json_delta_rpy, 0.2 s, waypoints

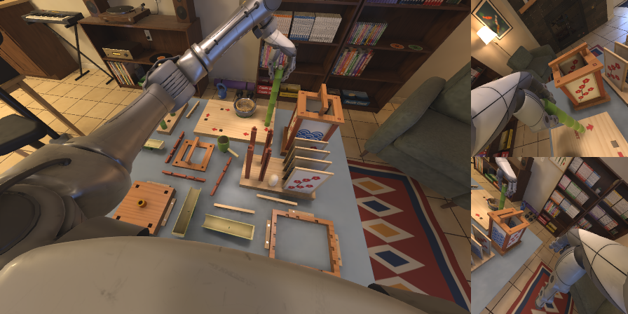R 472 -440 416, 0 0 -100, 99 17 0, 104, tips 9 -10 133, 25 112 135, 6 113 135, -11 113 131. L 744 -24 278, 0 0 -100, -20 98 0, 22, tips 15 -29 134, 26 -67 136, 7 -68 136, -11 -61 131. Base. Head 12 55. Camera 125 12 599, 56 12 -82, 21 -98 0

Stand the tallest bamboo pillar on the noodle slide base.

{"right": {"position": {"x": 0.3, "y": -0.2, "z": -0.1}, "rotation": {"roll": -0.1, "pitch": 0.0, "yaw": 0.0}, "thumb": {"thumb_x": 0.0, "thumb_y": 0.2, "thumb_z": 0.1}, "index": {"index_x": 0.0, "index_y": -0.1, "index_z": 0.0}, "middle": {"middle_x": 0.1, "middle_y": -0.1, "middle_z": 0.0}, "ring": {"ring_x": 0.0, "ring_y": -0.1, "ring_z": 0.0}}, "left": {"position": {"x": 0.0, "y": -0.1, "z": -1.7}, "rotation": {"roll": 0.0, "pitch": 0.1, "yaw": 0.0}, "grip": 0.22, "thumb": {"thumb_x": 0.3, "thumb_y": -0.4, "thumb_z": -0.4}, "index": {"index_x": -0.2, "index_y": -0.4, "index_z": -0.3}, "middle": {"middle_x": -0.1, "middle_y": -0.6, "middle_z": -0.4}, "ring": {"ring_x": 0.0, "ring_y": -1.6, "ring_z": 0.0}}, "head": {"pan": 0.1, "tilt": 0.0}}
